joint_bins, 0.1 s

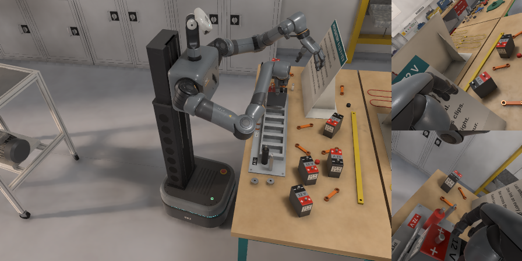R joints 69 22 -55 106 75 -73 0, 439 186 161, 0 0 -100, 0 100 0, 26, tips 16 17 124, 26 74 125, 6 45 63, -13 42 57. L joints 43 62 -7 118 72 -97 26, 560 254 298, -1 0 -100, -94 34 1, 96, tips 17 13 122, 29 -106 123, 6 -107 125, -18 -107 121. Torso joints 580. Base. Camera 624 -1269 1229, -31 66 -68, 93 37 -7

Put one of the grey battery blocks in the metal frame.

128 123 124 122 126 131 127 29 128 128 128 128 128 128 128 128 128 128 128 128 128 128 128 128 128 128 128 255 128 128 128 128 128 128 128 128 128 128 128 128 128 128 128 128
